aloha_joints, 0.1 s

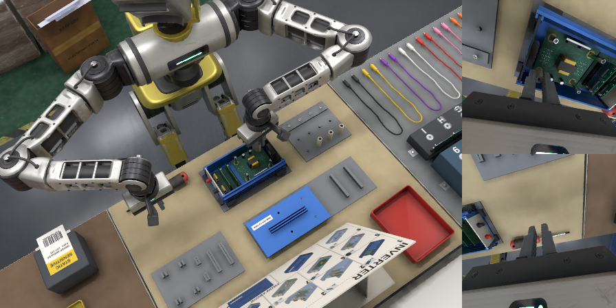R joints 91 64 -84 122 -86 96 -125, 368 -250 120, 0 0 -100, 5 -100 0, 11. L joints 91 35 -98 128 -94 84 -77, 312 88 55, 1 0 -100, 18 -98 0, 13. Torso joints 340. Base. Camera 835 -209 1155, -43 17 -89, 48 87 -7
[1.591, 0.605, -1.709, 2.227, -1.642, 1.460, -1.335, 0.12, 1.585, 1.120, -1.460, 2.121, -1.501, 1.671, -2.184, 0.10, 0.340, 0.000, 0.000, 0.000]

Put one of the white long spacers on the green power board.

[1.590, 0.605, -1.710, 2.227, -1.644, 1.460, -1.326, 0.25, 1.585, 1.119, -1.459, 2.121, -1.500, 1.672, -2.184, 0.10, 0.340, 0.000, 0.000, 0.000]
